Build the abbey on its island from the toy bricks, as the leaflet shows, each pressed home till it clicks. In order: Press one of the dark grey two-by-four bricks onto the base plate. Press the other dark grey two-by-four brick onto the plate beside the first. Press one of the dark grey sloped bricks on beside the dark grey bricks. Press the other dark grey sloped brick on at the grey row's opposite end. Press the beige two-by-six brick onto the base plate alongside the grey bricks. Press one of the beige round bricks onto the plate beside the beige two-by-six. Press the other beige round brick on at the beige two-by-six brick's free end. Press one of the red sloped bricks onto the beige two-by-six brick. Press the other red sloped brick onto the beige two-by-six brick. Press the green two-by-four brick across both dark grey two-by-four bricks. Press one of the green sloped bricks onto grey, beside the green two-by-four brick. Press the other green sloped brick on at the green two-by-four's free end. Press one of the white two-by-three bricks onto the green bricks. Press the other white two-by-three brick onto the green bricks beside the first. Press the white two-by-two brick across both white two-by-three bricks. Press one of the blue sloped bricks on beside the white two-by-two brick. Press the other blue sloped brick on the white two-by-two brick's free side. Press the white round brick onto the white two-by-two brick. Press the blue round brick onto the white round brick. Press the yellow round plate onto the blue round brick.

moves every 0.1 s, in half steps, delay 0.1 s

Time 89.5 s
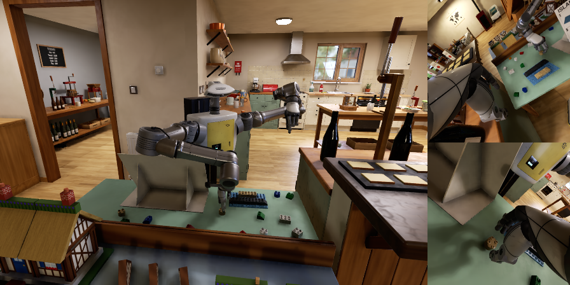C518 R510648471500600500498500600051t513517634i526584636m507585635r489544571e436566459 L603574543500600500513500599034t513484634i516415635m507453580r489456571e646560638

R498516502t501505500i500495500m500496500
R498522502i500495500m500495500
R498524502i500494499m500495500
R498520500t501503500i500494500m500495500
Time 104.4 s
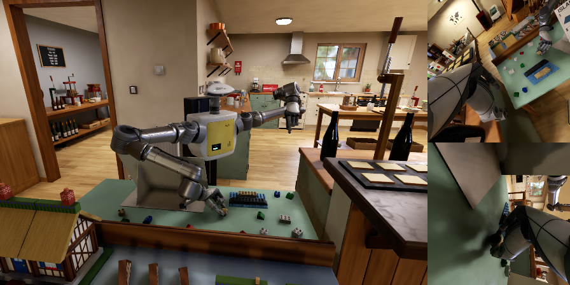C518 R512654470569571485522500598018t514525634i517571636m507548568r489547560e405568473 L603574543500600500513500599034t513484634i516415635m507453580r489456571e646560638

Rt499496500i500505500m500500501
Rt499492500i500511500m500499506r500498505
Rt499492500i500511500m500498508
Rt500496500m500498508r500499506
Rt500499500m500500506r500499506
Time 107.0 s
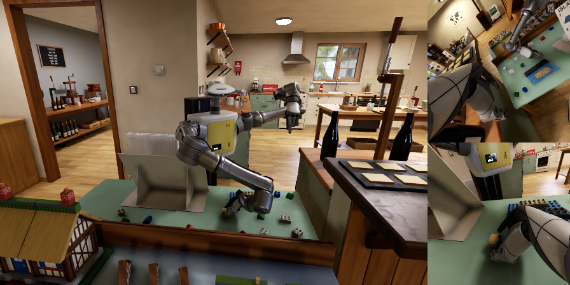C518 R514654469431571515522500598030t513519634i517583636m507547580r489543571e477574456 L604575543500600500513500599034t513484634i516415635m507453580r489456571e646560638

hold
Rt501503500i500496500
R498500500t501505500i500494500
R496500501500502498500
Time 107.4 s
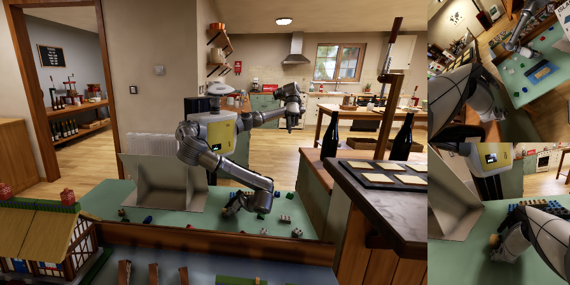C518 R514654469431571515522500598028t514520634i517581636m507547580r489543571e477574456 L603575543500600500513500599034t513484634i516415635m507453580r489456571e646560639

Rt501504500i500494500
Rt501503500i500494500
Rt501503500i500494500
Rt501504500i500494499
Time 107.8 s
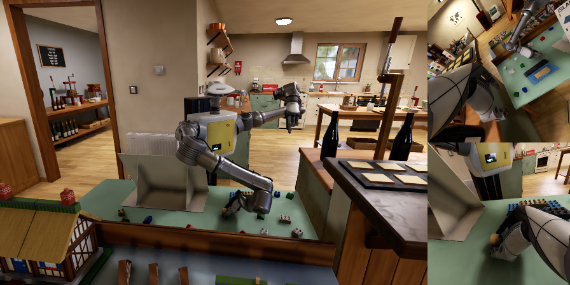C518 R514655470431571516522500597019t514525634i517574636m507547580r489543571e477574456 L603574543500600500513500599034t513484634i516415635m507453580r489456571e646560639

Rt501504500i500494499
Rt500501500i500498500
Rt500507498i500492498m500500499r500500499
Rt501513497i502486496m500500496r500500497
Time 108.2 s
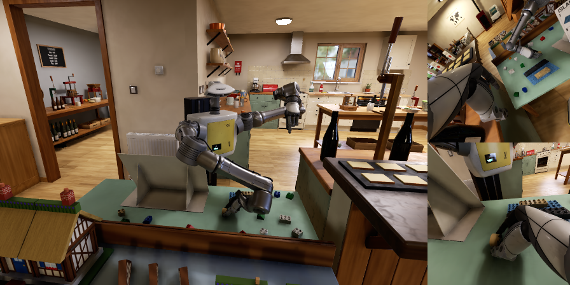C518 R514655470431571516522500597017t514526634i517571636m507547580r489543571e477574456 L603575543500600500513500599034t513484634i516415635m507453580r489456571e646560639

Rt501517496i502483495
R498496502500500498500t501517496m500500497r500500497
R496486503496500482500t501518496i502483495m500500497r500500497
R492476502492500463500t501518496i503483495m500500497r500500497
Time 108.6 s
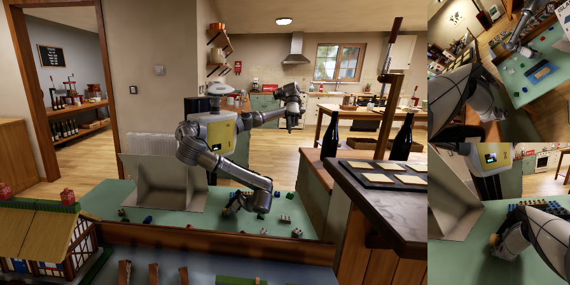C518 R514654470433572515522500597015t515527634i516569635m507547576r489543568e476574456 L603575543500600500513500599034t513484634i516415635m507453580r489456571e646560639

R486478503489500447500t501517496m500500497r500500497
R484488503487500437500t501517496m500500497r500501497e388466501
R486494503488500433500t501517496m500500497r500501497e383474508
R486496503488500433500t501517496m500500497r500501497e379486515
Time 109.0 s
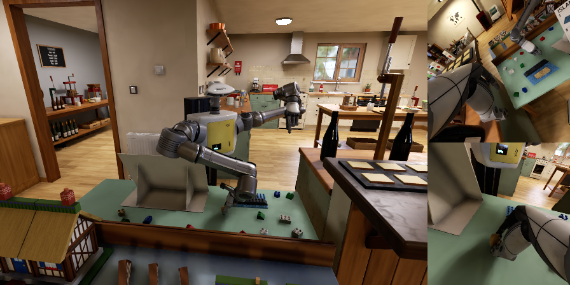C518 R513652470466594507522500598015t515527634i517569636m507548572r489544564e457566456 L603574543500600500513500599034t513484634i516415635m507453580r489456571e646560639

R484498503486500435500t501517495m500500497e378492523
R484498503486500435500t501517495m500501497r500501498
R485500505488500433500t501517496
R484502503488500433500t500517496r500502499
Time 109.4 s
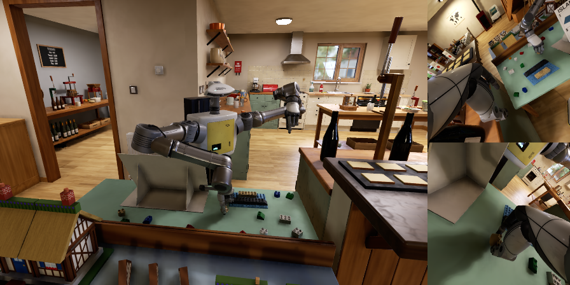C518 R513652470512599497522500598015t515527634i517569636m507548568r489545561e432563461 L603574543500600500513500599034t513484634i516415635m507453580r489456571e646560639

R484504503486500435500t500517496
R486506503486500435500t500517496
R489514504490500441500t500517496
R490522502492500453500t500517496
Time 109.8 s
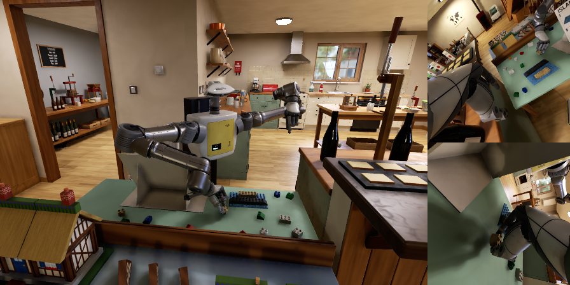C518 R512652470556582488521500598015t515527634i517569636m507549568r489547560e411566470 L603574543500600500513500599034t513484634i516415635m507453580r489456571e646560639

R494522501494500473500t500517496
R498514500t500517496
R500504502500500498500t500517496
Rt500517496
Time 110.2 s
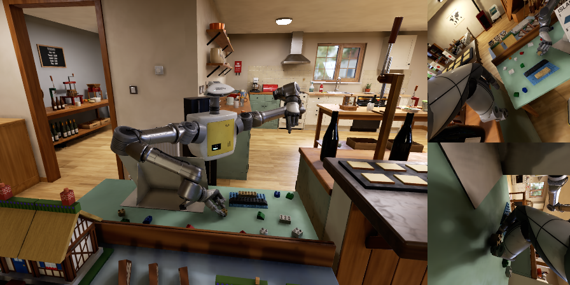C518 R512655470569571485521500598015t515527634i517569636m507549568r489547560e405570473 L603574543500600500513500599034t513484634i516415635m507453580r489456571e646560638

Rt500517496
Rt500517496
Rt500513497i501487496
Rt500504499i500496499
Rt500499500i501500500
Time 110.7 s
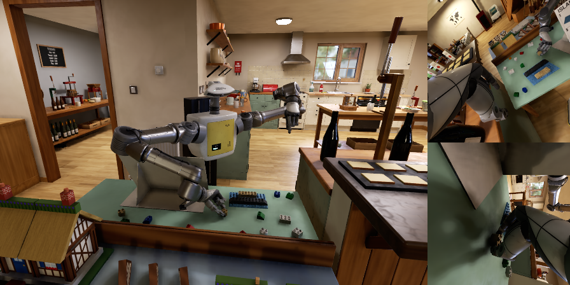C518 R512655470569571485522499598015t515527634i517569635m507549568r489547560e405570473 L603574543500600500513500599034t513484634i516415635m507453580r489456571e646560638

Ri501501500
hold
Rt500499500i500501500
Rt500497500i500503500
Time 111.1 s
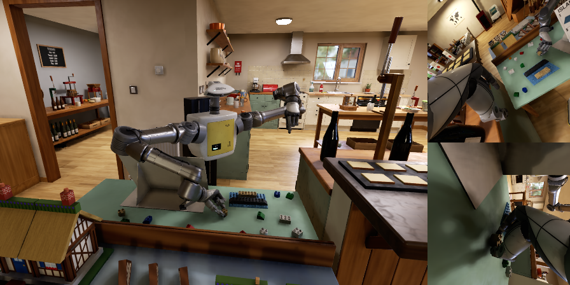C518 R512655470569571485522499598018t514525634i517571636m507549568r489547560e405570473 L603574543500600500513500599034t513484634i516415635m507453580r489456571e646560638

Rt499493500i500509500m500499504r500499503
Rt499491500i500511500m500499506r500499506
Rt499492500i500511500m499500506r500499506
Rt499496500i499506500m499500507r500499506
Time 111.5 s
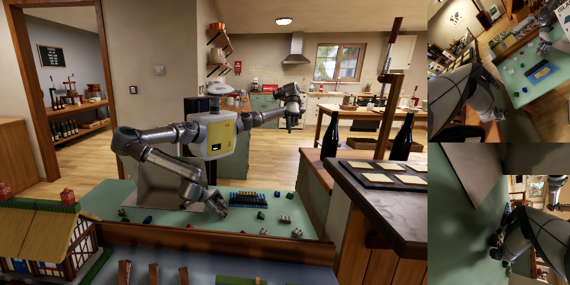C518 R512656470569571485522499598028t513519634i517579636m507548571r489546563e405570473 L603574543500600500513500599034t513484634i516415635m507453580r489456571e646560638

Rt500499500m499500506r500498505
Rt500501500m500499505r500498504
hold
hold
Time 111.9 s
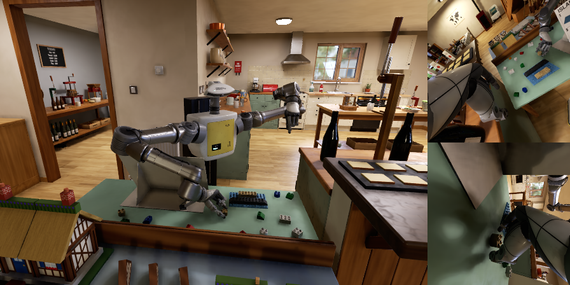C518 R512656470569571485522499598034t513516634i516585636m507547579r489543570e405570473 L603574543500600500513500599034t513484634i516415635m507453580r489456571e646560638

hold
R500496502
R500486500502500508500e509482496
R502474500505500522500e517472492
R508468500508500539500
R511472502511500553500
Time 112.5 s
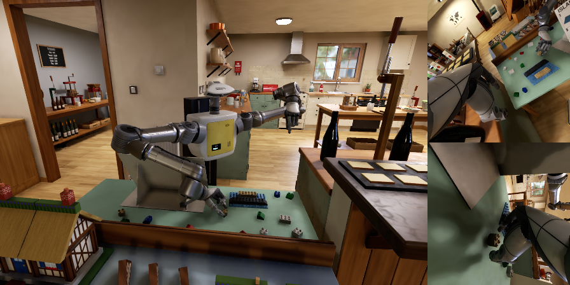C518 R512653470564576486522499598033t513516634i516585636m507547580r489543571e407567473 L603574543500600500513500599034t513484634i516415635m507453580r489456571e646560638

R512474499513500561500
R512474498513500563500
R514476497511500563500
R512478499511500561500e602488462
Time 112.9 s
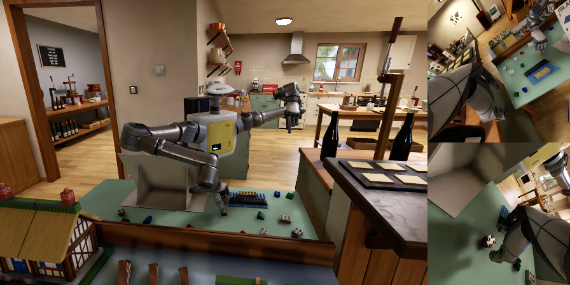C518 R512648470529596495522499598033t513516634i516585636m507547580r489543571e420563466 L603575543500600500513500599034t513484634i516415635m507453580r489456571e646560638

R509486502508500539500e573490477
hold
R496498503
hold
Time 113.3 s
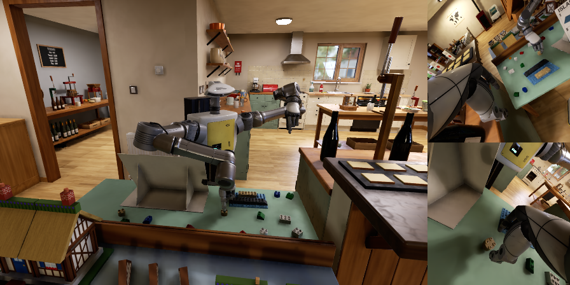C518 R513646470500600500522500598033t513516634i516585636m507547580r489543571e433561461 L604575543500600500513500599034t513484634i516415635m507453580r489456571e646560638

hold
hold
R502500502
hold
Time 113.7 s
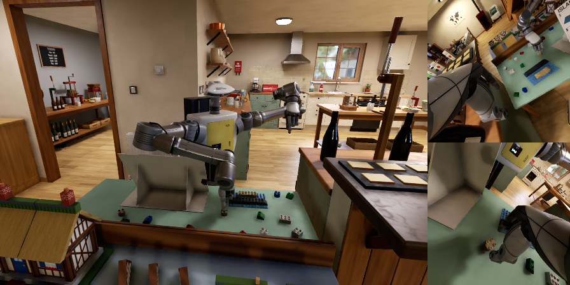C518 R513646470500600500522499598033t513516634i516585636m507547580r489543571e433561461 L603574543500600500513500599034t513484634i516415635m507453580r489456571e646560639

R500500502
R498500502
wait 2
Ri500502500m500500501
Rt499494501i502508501m499501512
Rt497485501i505518501m498515537
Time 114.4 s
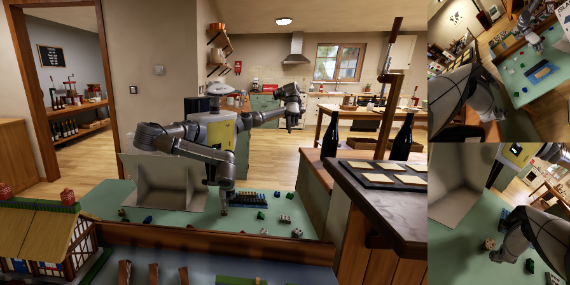C518 R513646470500600501522499598033t513516634i516585636m507547580r489543571e434561460 L603574543500600500513500599034t513484634i516415635m507453580r489456571e646560639

Rt496478499i507519500m499539550
Rt497480498i506516499m501562540
Ri505511498m502546518
Rm502528503
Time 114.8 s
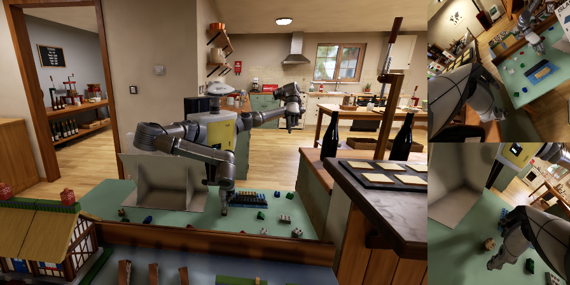C518 R513646470500600501522499598083t509495634i523607636m505583632r489543571e434561460 L603574543500600500513500599034t513484634i516415635m507453580r489456571e646560639

Rm501511500
Rm500506500
R498492500500504500500t501505501i500496501m500494500
R498482502498508500500t501509501i500493501m500489500
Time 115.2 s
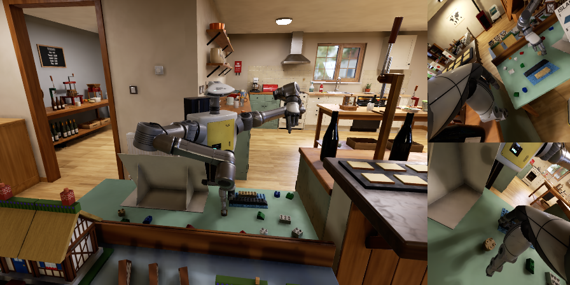C518 R513646470500600501522499598103t509490633i526613635m507612636r489543571e434561461 L603574543500600500513500599034t513484634i516415635m507453580r489456571e646560639

R498472502498518500500t502511500i500490500m500489499
R498468500500530500500t502510500i500490500m500491500
R496484499500532500500t502509500i500490500m500491500
R496518499500524500500t502510500i500490500m500490500
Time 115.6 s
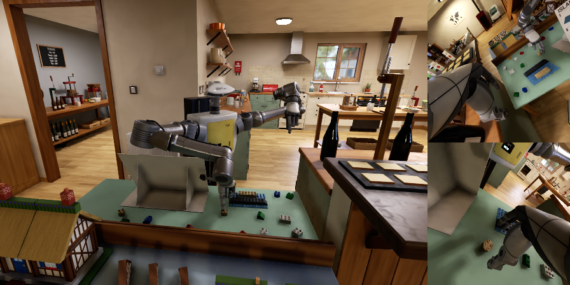C518 R513641470500600500535500594082t511502634i525601636m507600635r489543571e429559463 L603575543500600500513500599034t513484634i516415635m507453580r489456571e646560639

R498538500500514500500t502511500i500489500m500489500
R500532500t502510500i500490500m500495500
R498518502t501504500i500496500m500495500e509504496
R498506502t500503500i500496500
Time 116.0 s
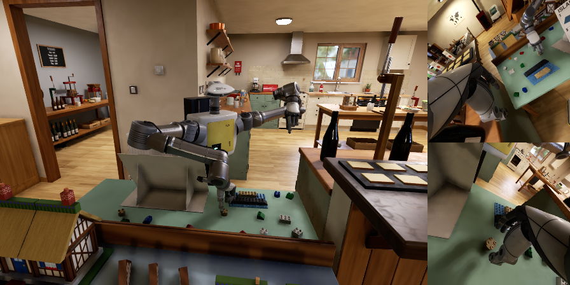C518 R513647469500600500546500589057t513514634i525588636m507588635r489543571e427561463 L603575543500600500513500599034t513484634i516415635m507453580r489456571e646560639

Rt500506499i500496499m500495499
Rt500499500i500499500m500499500
Rt500503500i500498500m500498500
Rt500498500i500501500m500501500
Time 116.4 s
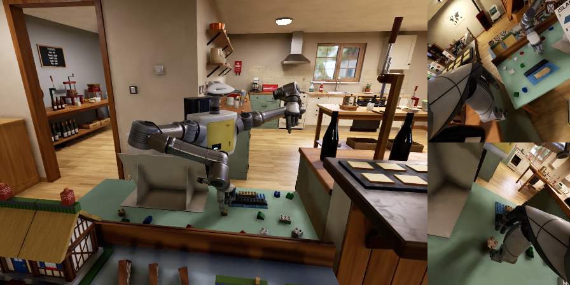C518 R513648470500600500546500589050t513518634i525584635m507584635r489543571e428560463 L603574543500600500513500599034t513484634i516415635m507453580r489456571e646560639

Rm500501500
Rt500499500
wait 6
R498498502
R498496502
hold
hold
hold
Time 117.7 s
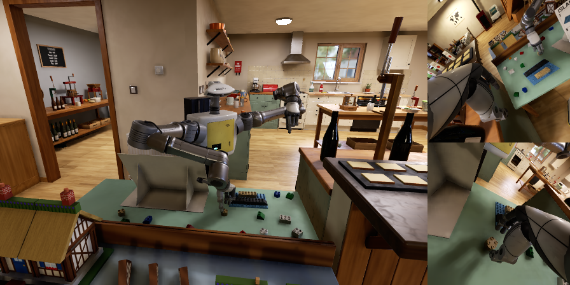C518 R512647470500600500546500589051t513517634i525585635m507585635r489543571e428560463 L603574543500600500513500599034t513484634i516415635m507453580r489456571e646560638

R500508500t500503500i500497500m500497500
R500518500502502500500t501505500i500495500m500495500
R500524500
R498526500500500500500t501504500i500495500m500495500
R498520502t500503500i500496500m500495500
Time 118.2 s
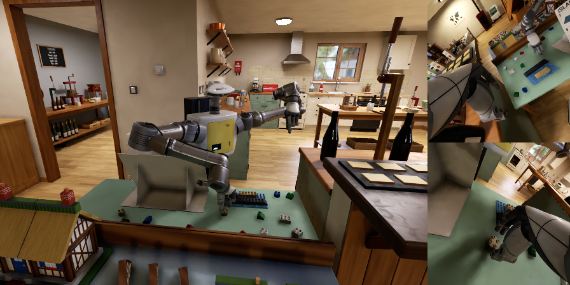C518 R513651469500600501546499589043t514521634i525581635m507581635r489543571e428562462 L603574543500600500513500599034t513484634i516415635m507453580r489456571e646560639

R498512502t500503500i500496500m500495500
Rt500503500i500496500m500495500
Rt500503500i500496500m500495500
Rt500503500i500496500m500495500
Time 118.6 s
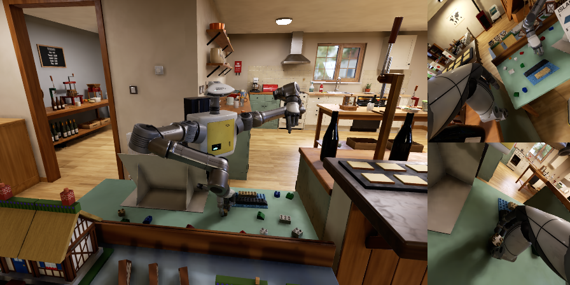C518 R512654469500600501546500589034t514525634i525576635m507575635r489543571e429564462 L603574543500600500513500599034t513484634i516415635m507453580r489456571e646560639

Rt500503500i500496500m500495500
Rt501503500i500496500m500495500
Rt500499500i500496500m500501500
Ri500495500m500501500
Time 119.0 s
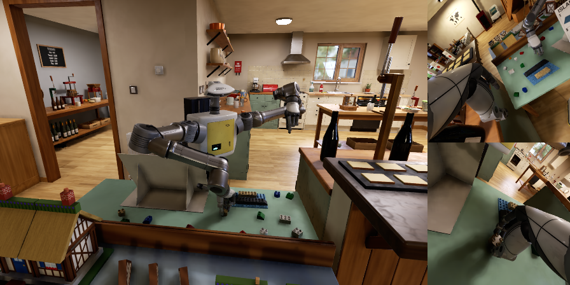C518 R512654469500600500546500589027t515527634i525571635m507570636r489543571e429563462 L603574543500600500513500599034t513484634i516415635m507453580r489456571e646560639

Rt501509498i500497499m500495498
R500496502t502525494i499491497m499487496r500501497
R500488502500498500500t502525494r500500497
R501474506498494500500t502525492i498489496m499488495r500500497
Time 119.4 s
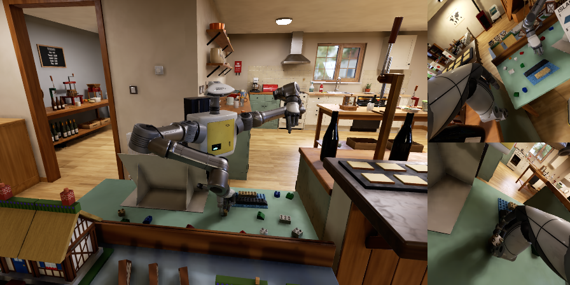C518 R513654469500600500546500589024t515528634i526569635m507568635r489543570e429563462 L603574543500600500513500599034t513484634i516415635m507453580r489456571e646560639

R507458523498486500500t503528490i498486495m500486493r500500497
R515446544500476500500t503530489i497485495m500484493r500500497e522476497
R528446574500462500500t503531489r500500497e545476491
R537456599500450500500t504535486i497483494m499482492r500501497e568486484
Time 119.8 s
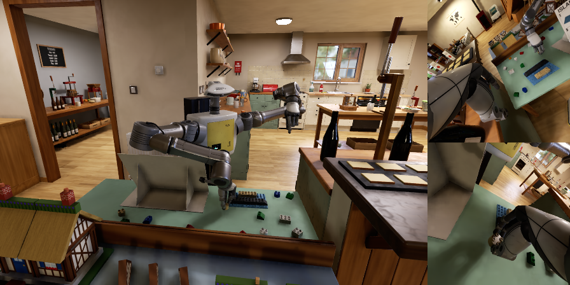C518 R514646474500600500537500593023t515529634i526569635m507568635r489544566e430560462 L603574543500600500513500599034t513484634i516415635m507453580r489456571e646560638

R542472612500442500500t504539483i497480492m499480490r500501497e594494480
R543486616502442500500t505541481i497479491m498479489r500501497e608498481
R541502606502452502500t505541482i497479492r500501498
R531520590502466502500t505541482
